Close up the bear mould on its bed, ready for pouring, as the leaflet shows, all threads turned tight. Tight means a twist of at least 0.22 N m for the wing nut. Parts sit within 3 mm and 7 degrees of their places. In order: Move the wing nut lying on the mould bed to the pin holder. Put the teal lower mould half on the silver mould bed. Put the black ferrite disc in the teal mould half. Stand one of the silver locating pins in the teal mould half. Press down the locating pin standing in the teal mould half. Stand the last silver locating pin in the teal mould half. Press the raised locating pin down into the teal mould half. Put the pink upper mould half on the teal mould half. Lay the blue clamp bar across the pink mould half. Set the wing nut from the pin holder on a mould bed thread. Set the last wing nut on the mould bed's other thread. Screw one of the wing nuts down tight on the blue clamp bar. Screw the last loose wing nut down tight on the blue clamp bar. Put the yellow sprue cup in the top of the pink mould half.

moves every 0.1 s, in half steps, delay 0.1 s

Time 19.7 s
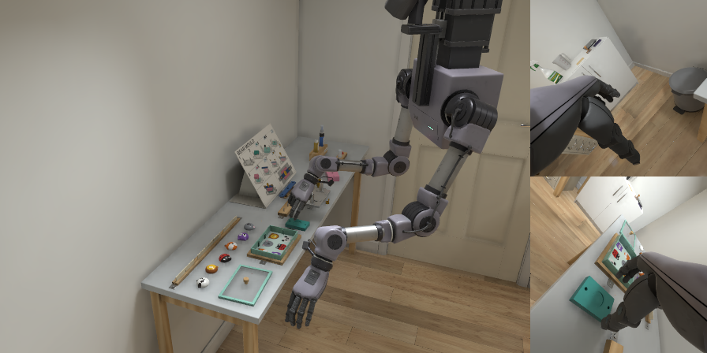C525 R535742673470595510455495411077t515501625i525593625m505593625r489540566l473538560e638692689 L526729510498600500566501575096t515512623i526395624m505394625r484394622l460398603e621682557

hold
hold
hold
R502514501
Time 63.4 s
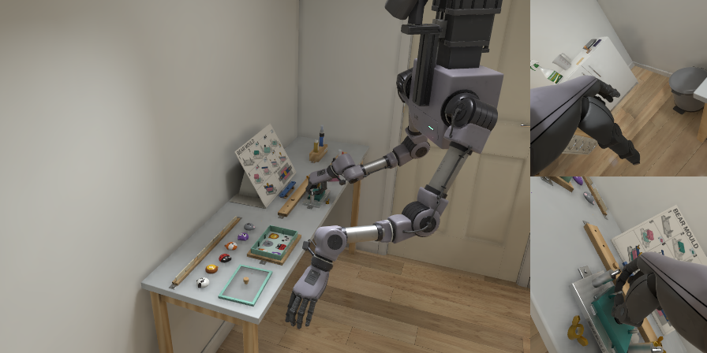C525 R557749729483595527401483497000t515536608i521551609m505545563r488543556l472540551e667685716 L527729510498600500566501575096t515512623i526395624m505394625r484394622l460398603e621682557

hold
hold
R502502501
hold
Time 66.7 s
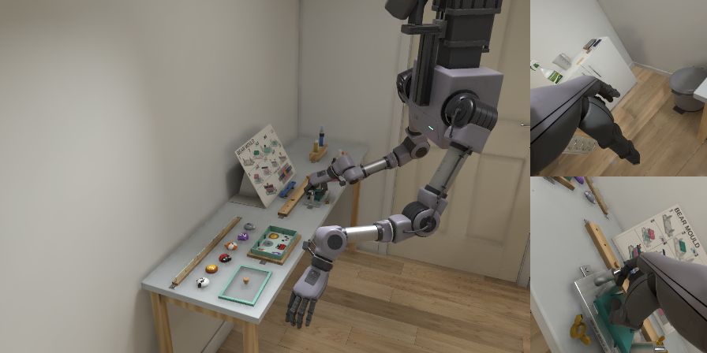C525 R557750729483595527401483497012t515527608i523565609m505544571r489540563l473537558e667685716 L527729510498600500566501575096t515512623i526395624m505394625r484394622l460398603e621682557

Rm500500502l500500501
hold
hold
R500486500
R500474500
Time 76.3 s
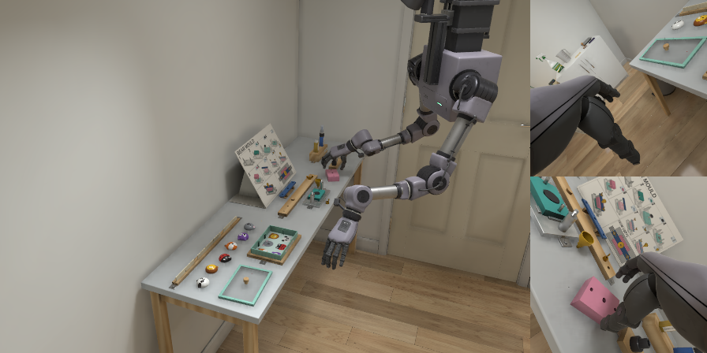C525 R589742792481594527402481496077t516500625i525593625m505593625r489540566l473538559e701684783 L560729577498600500565501576096t515512623i526395624m505394625r484394622l460398603e653682625

Ri500501500
hold
hold
R498500499
hold
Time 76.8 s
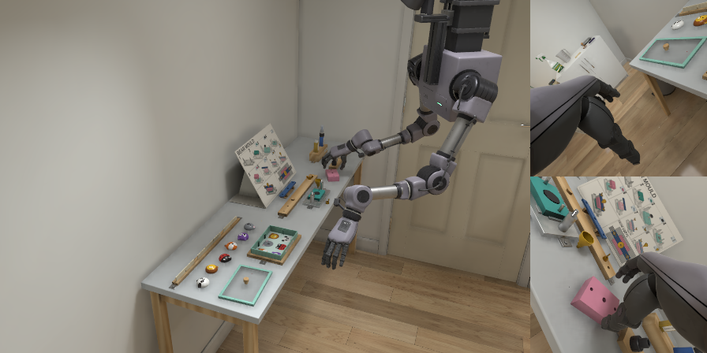C525 R589742792481594527402481496076t515501624i525593625m505593625r489540566l473538559e701684783 L560729577498600500565501576096t515512623i526395624m505394625r484394622l460398603e653682625

hold
hold
R502512501
R502526501
R502532501
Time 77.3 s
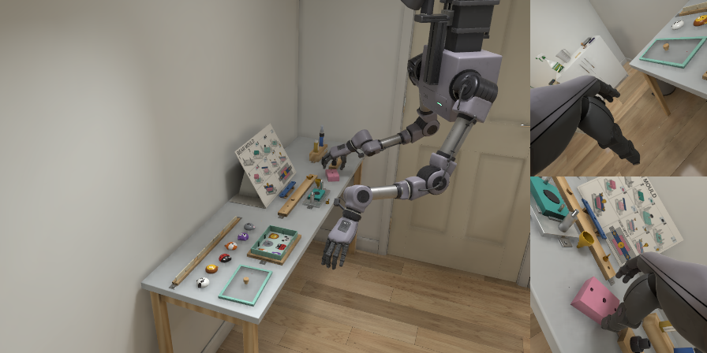C525 R589743792481594527402481496076t515501624i525593625m505593625r489540566l473538559e701684783 L560729577498600500565501576096t515512623i526395624m505394625r484394622l460398603e653682625

R502530501
R502528501
R501524498
R498520499
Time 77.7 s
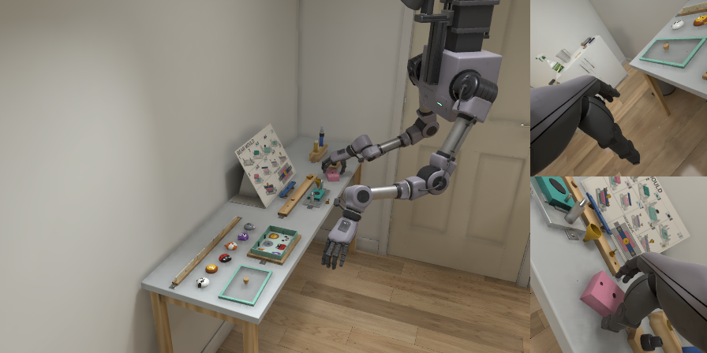C525 R589750792481594528402481496076t515501624i525593625m505593625r489540566l473538559e699685781 L560729577498600500565501576096t515512623i526395624m505394625r484394622l460398603e653682625

R500518500
R500510500
Rt501500500
hold
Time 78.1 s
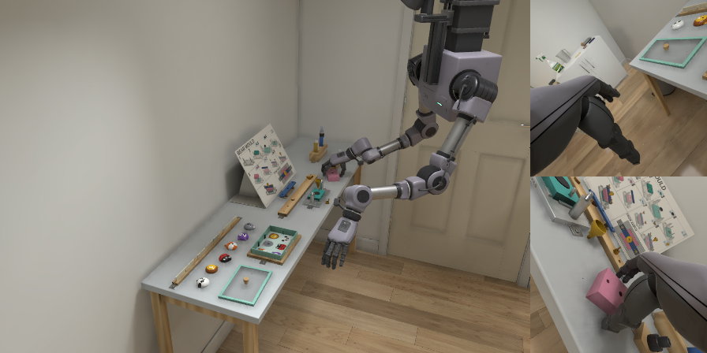C525 R589753791481594527402481496077t514501624i525593625m505593625r489540566l473538559e698686780 L560729577498600500565501576096t515512623i526395624m505394625r484394622l460398603e653682625

hold
Rt501505500i500496500m500496500
Rt501506500i499495500m500495500
Rt501507500i499494500m500495500
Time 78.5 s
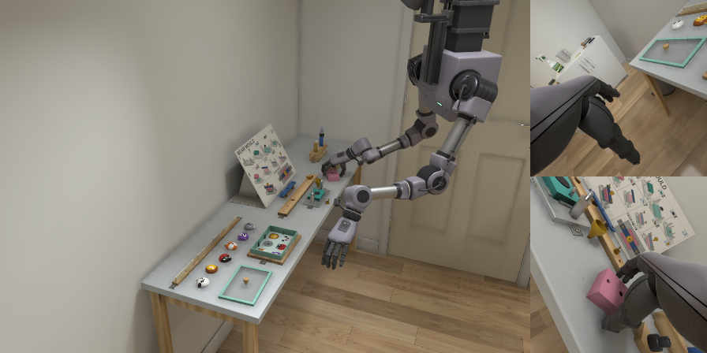C525 R589753791481594527402482496074t514501624i525591625m505591625r489540566l473538559e698686780 L560729577498600500565501576096t515512623i526395624m505394625r484394622l460398603e653682625

Rt501507501i499494500m500495500
Rt501507501i499495500m500495500
Rt502506501i499495500m500495500
Ri500495500m500495500
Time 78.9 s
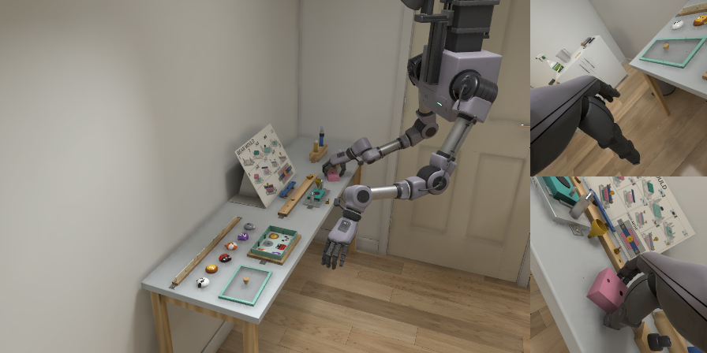C525 R589753791481594527402482496062t513507624i524584625m505585625r489540566l473538559e698686780 L560729577498600500565501576096t515512623i526395624m505394625r484394622l460398603e653682625

Rt502504500i500495500m500495500
Ri500495500m500495500
Rt501499500i500499500m500498500
Rt502510500i500496500m500496499r500500499l500500499
Rt503522498i499491499m500491498r500500497l500500497
Rt503531495i499487498m500487497
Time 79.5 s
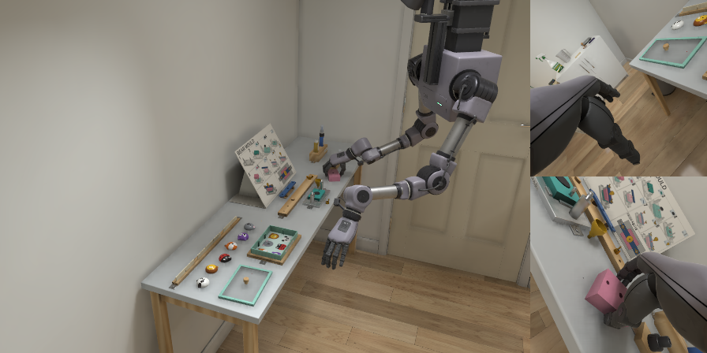C525 R589753792481594527402482496057t513508624i523579625m505580625r489540566l473538559e698686780 L560729577498600500565501576096t515512623i526395624m505394625r484394622l460398603e653682625

Ri499487498r500500497
Rt503531494i499484497m500484496r500500497l500500498
Rl500500498
Rr500500497l500500498
Rr500501497l500501498
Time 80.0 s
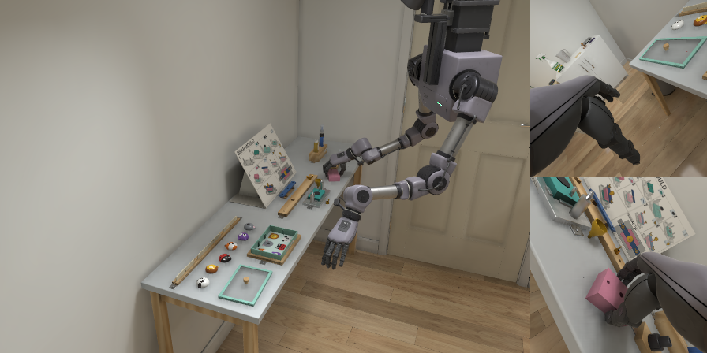C525 R589753791481594527402482496053t513511624i523578625m505579625r489540561l473538555e698686780 L560729577498600500565501576096t515512623i526395624m505394625r484394622l460398603e653682625

hold
R502494501r500501498l500501498
R502482501
R500462500t504530494r500501498l500501498
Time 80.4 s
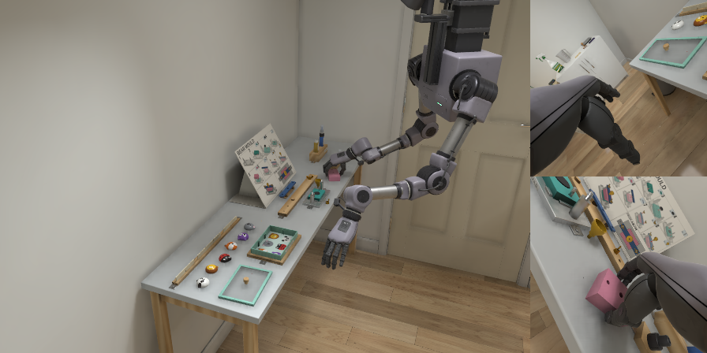C525 R589753792481594527402482496053t513511624i523578625m505579625r488542558l473539553e698686780 L560729577498600500565501576096t515512623i526395624m505394625r484394622l460398603e653682625

R497446500
R497428500
R500412500
R500416500
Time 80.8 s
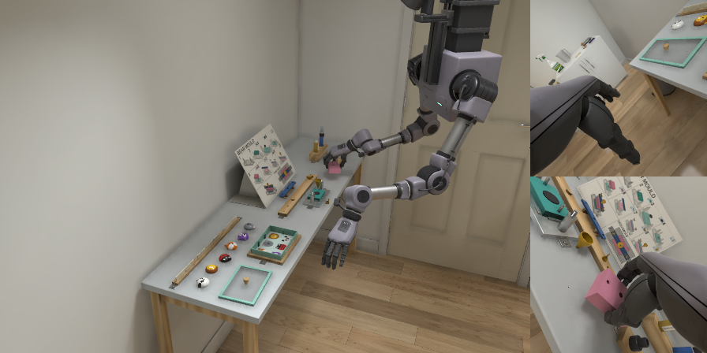C525 R589740792481594527402481496053t514511624i523578625m505579625r488542556l472539551e701684784 L560729577498600500565501576096t515512623i526395624m505394625r484394622l460398603e653682625

R500438500
R498466499
hold
R500498500
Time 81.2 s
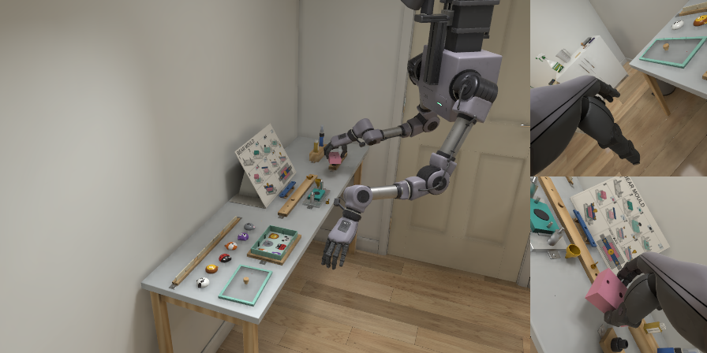C525 R589728791481594527402481496053t514511624i523578625m505579625r488542556l472539551e702681789 L560729577498600500565501576096t515512623i526395624m505394625r484394622l460398603e653682625

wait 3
B501501500
B504506500
Rt502531494r500501500l500501499 B510516500
B516527500
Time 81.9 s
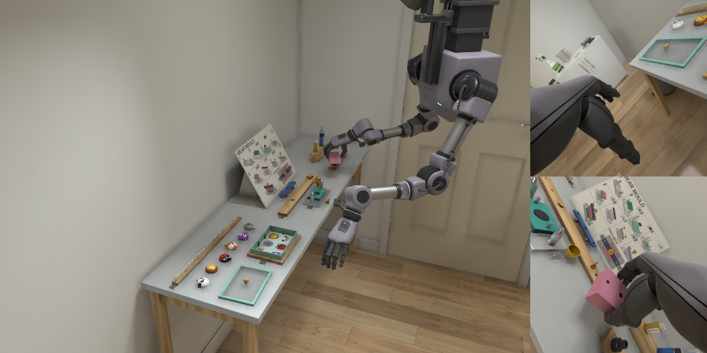C525 R589728791481594528402481496053t514510624i523578625m505579625r488542556l472539551e702681788 L560730577499600500565501576096t515512623i526395624m505394625r484394622l460398603e653682624

B523538500
B528546499
B531550499
B532552500
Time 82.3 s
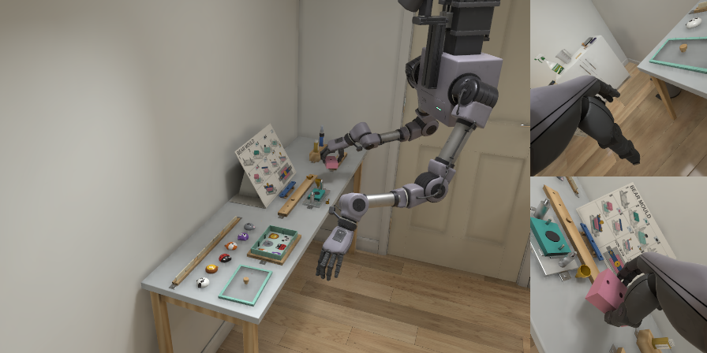C525 R582728774481594527402481496053t514511624i523578625m505579625r488543556l472540550e695681772 L552730560498600500565501576096t515512623i526395624m505394625r484394622l460398603e646682608

B532552500
B530549500
B527544499
B522536499
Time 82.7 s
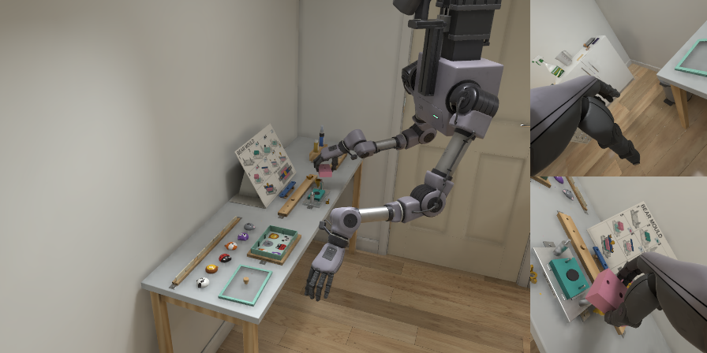C525 R571728750481594527402481496053t514511624i523578625m505579625r488543556l472540550e684681748 L541729536498600500565501576096t515512623i526395624m505394625r484394622l460398603e635682584

B516526500
B510515500
hold
hold
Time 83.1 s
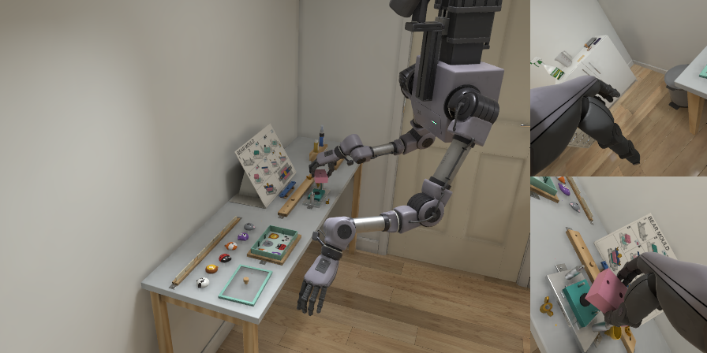C525 R565728737481594527402481496053t514511624i523578625m505579625r488543556l472540550e678681735 L535729522498600500565501576096t515512623i526395624m505394625r484394622l460398603e629682570

hold
hold
hold
hold
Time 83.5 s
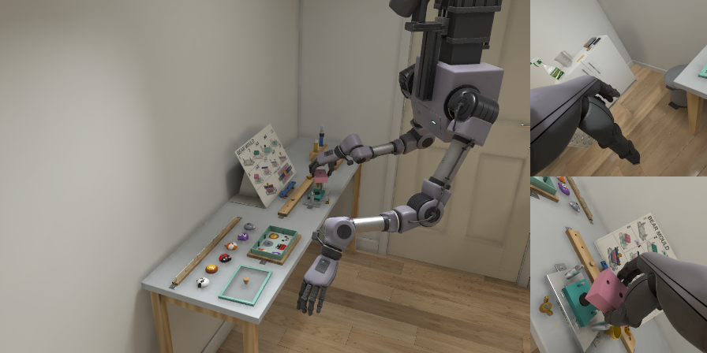C525 R565728738481594527402481496053t514511624i523578625m505579625r488543556l472540550e678681735 L535729523499600500565501576096t515512623i526395624m505394625r484394622l460398603e629682571

R497502498500510500500
R494508495500522500500
R489510489500538500500
R485514486500550500500
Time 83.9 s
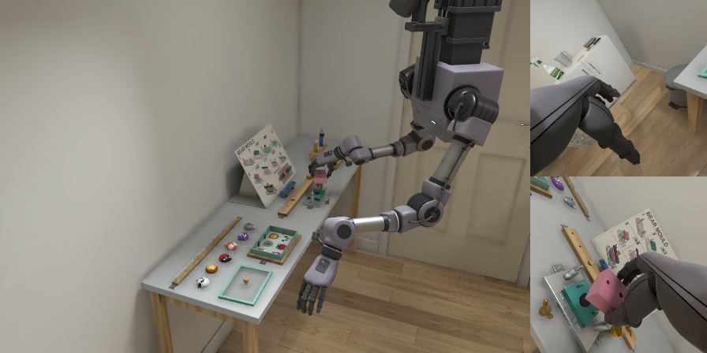C525 R565729737483594529402481504053t513511624i523578625m505579625r488543556l472540550e677684730 L535729523498600500565501576096t515512623i526395624m505394625r484394622l460398603e629682571

R485530486500550500500
R489544491501540498500
R495542496501522498500
R498530499
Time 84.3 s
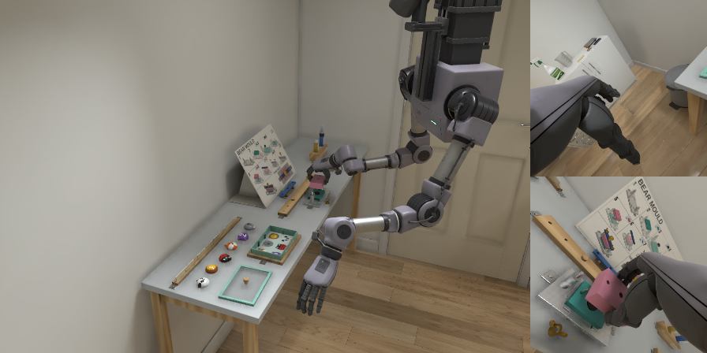C525 R562736735495594532409482537053t513511624i523578625m505579625r488543556l472540550e668690713 L535729523498600500565501576096t515512623i526395624m505394625r484394622l460398603e629682571

R500516500
hold
hold
hold
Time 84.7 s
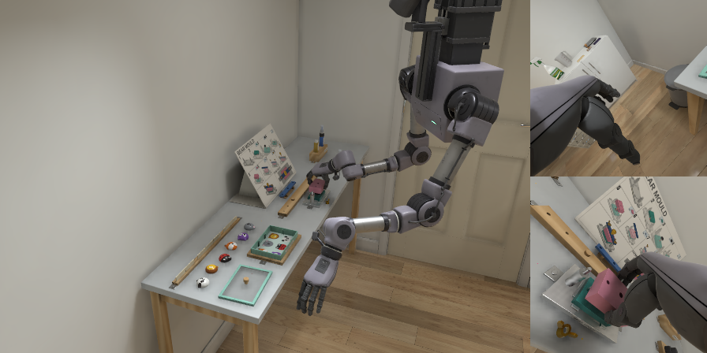C525 R562740735496594533410482540053t513511624i523578625m505579625r488543556l472540550e667691711 L535729523498600500565501576096t515512623i526395624m505394625r484394622l460398603e629682571

hold
hold
hold
R500498503
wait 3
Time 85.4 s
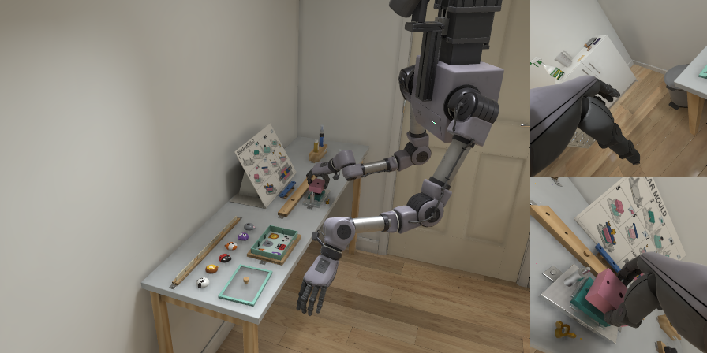C525 R562740735496594533410482540053t513511624i523578625m505579625r488543556l472540550e667691712 L535729523498600500565501576096t515512623i526395624m505394625r484394622l460398603e629682571

R494504498502502501500
R490510500
R493514499
R497514500
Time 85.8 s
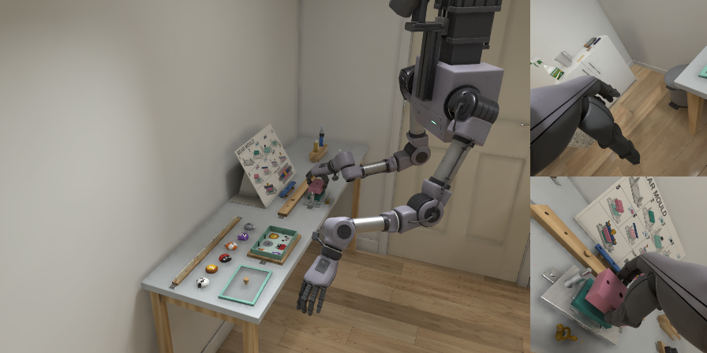C525 R561741735495594533411481541053t513511624i523578625m505579625r488543556l472540550e666691711 L535729523498600500565501576096t515512623i526395624m505394625r484394622l460398603e629682571

hold
R500502500
hold
hold
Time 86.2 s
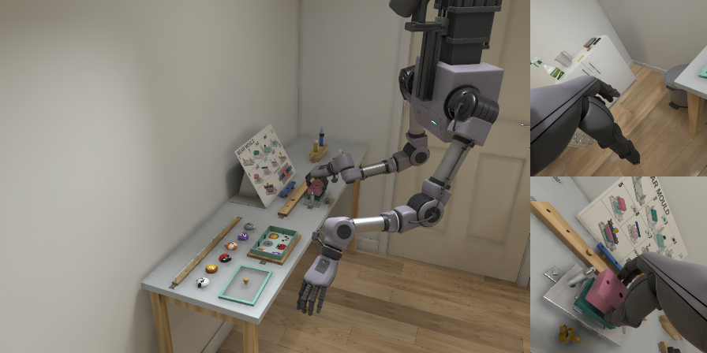C525 R561743735496594533411481541053t513510624i523578625m505579625r488543556l472540550e666691711 L535729523498600500565501576096t515512623i526395624m505394625r484394622l460398603e629682571

R500508500
R500518500
R500520500
R500514500
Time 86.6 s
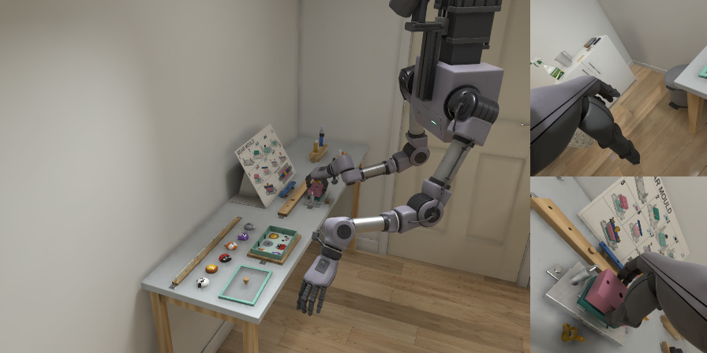C525 R561745735496594534410481540053t513511624i523578625m505579625r488543556l472540550e665691711 L535729523498600500565501576096t515512623i526395624m505394625r484394622l460398603e629682571

R500508500
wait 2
Rt501516498i500492499m500492498
R502504501500500500500t501500500i500499500m500499500
Rt500499500i500501500m500501500
hold
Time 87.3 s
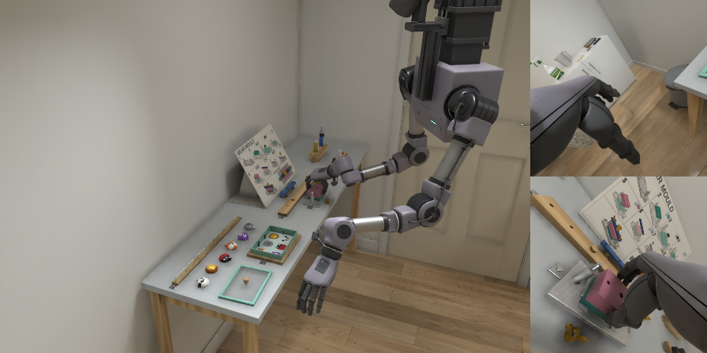C525 R561747735496594533411482541055t513509624i523578625m505580625r488543556l472540550e665691711 L535729523498600500565501576096t515512623i526395624m505394625r484394622l460398603e629682571

Rt500501500i500501500m500501500
Rt501500500i500501500m500501500
R500500500t500496500i501505500m500505500
Rt501493500i501510500m500509500r500498504l500499504
Rt501493500i501510500m500510500r500499505l500499505
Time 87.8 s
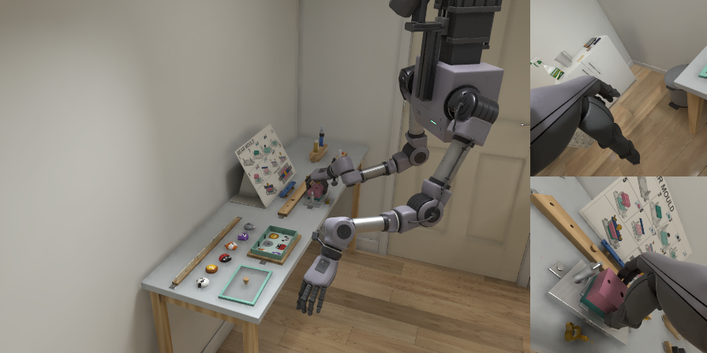C525 R561747735496594533411482541059t513507624i524581625m505582625r488543556l472540550e665691711 L535729523498600500565501576096t515512623i526395624m505394625r484394622l460398603e629682571

Rt502497500m500506500r500499505l500499505
Rt501500500i500502500m500502500r500499505l500499504
Rr500499505l500499504
Rr500499504l500499503
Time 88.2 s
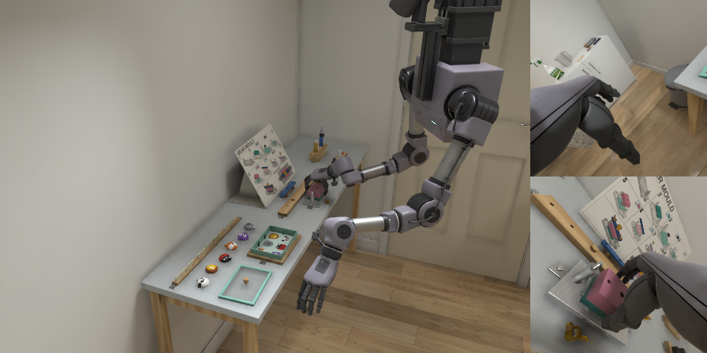C525 R561747735496594533411482541074t515502624i525591625m505591625r488542562l473539556e665691711 L535729523498600500565501576096t515512623i526395624m505394625r484394622l460398603e629682571

Rl500499502
Rr500499501
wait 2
R500488500
R500474500
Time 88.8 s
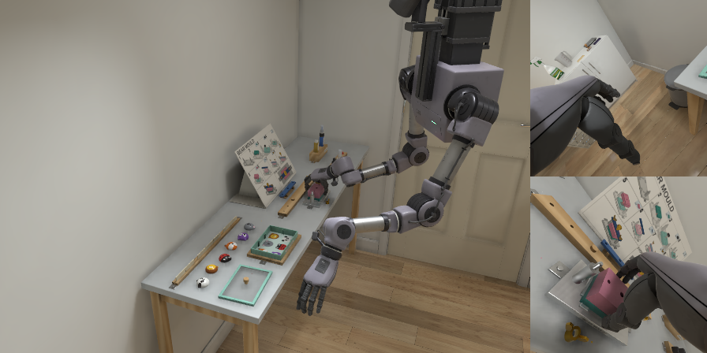C525 R561747735496594533411482541074t515502624i525591625m505591625r489540566l473538559e665691711 L535729523498600500565501576096t515512623i526395624m505394625r484394622l460398603e629682571

R495462503495498503500
R487454510490496510500
R463454524479492524500
R438460537471490533500
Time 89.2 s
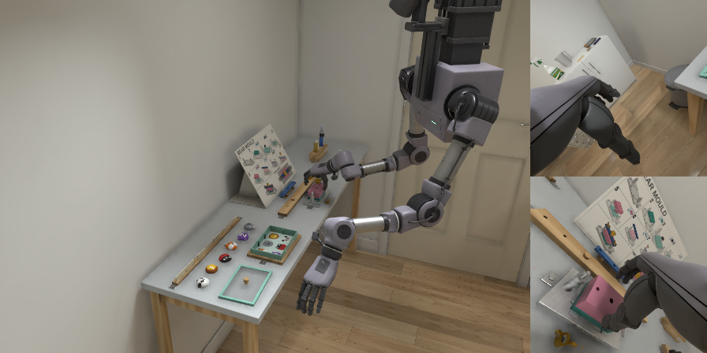C525 R559739736492595530411480540073t515502624i524591625m505591625r489540566l473538559e666690714 L535729523498600500565501576096t515512623i526395624m505394625r484394622l460398603e629682571

R411472549477492526500
R396488551488498509500
R395504547487502485500
R412516541483504466500
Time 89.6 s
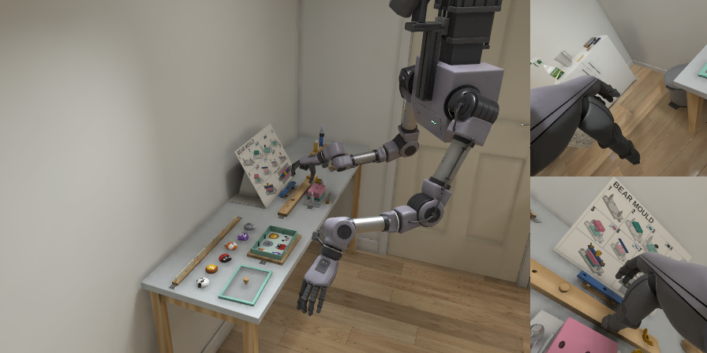C525 R541734745475596514413472539073t515502624i524591625m505591625r489540566l473538559e656688729 L535730523499600500565501576096t515512623i526395624m505394625r484394622l460398603e629682571

R443516527485502470500
R470516512489500481500
R489514504495500491500
R497504500
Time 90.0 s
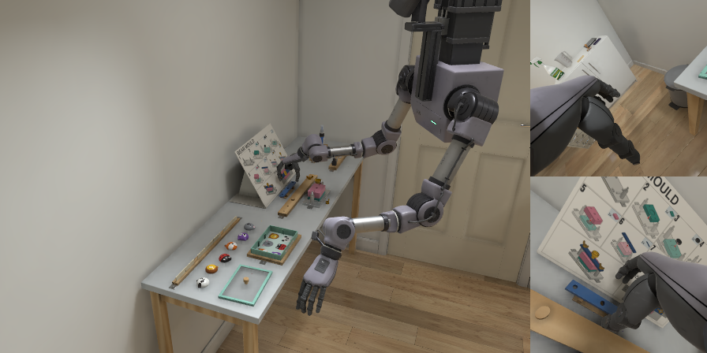C525 R528737751495600503410494543073t515502624i524591625m505591625r489540566l473538559e634686731 L535729523498600500565501576096t515512623i526395624m505394625r484394622l460398603e629682571

hold
hold
hold
hold
hold
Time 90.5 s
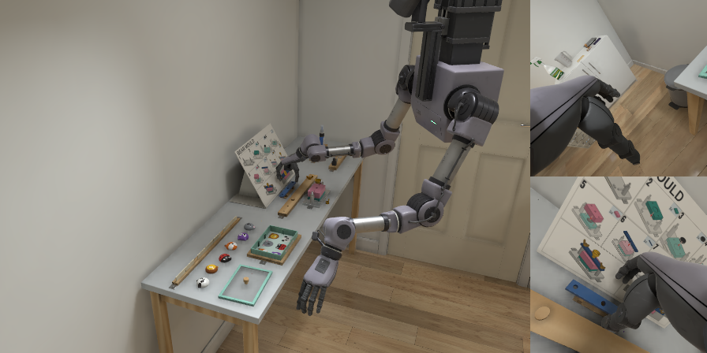C525 R528738751495600502410495543073t515502624i524591625m505591625r489540566l473538559e633686731 L535729523498600500565501576096t515512623i526395624m505394625r484394622l460398603e629682571

R500502500
hold
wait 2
R500510500t500505500i500496500m500496500
R501522498t500508500i499493500m500493500
